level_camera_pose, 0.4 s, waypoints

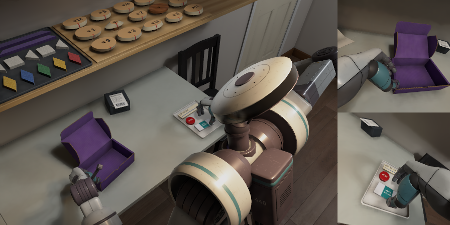R 295 1216 1240, 0 100 0, -61 0 79, 64, tips 21 16 153, 29 100 155, 6 100 154. L -249 1202 807, 35 80 49, 88 -10 -47, 27, tips 22 -34 153, 30 -82 154, 5 -82 154. Base. Camera 2087, 5 69 72, 100 -7 0
R574804560500600500439500579064t500500500i500500500m500500500 L438800452535580549588490453027t500500500i500500500m500500500 B500500500

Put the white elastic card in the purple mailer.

Rm500499500 L438804452535580549588490453027t498499500m501500500
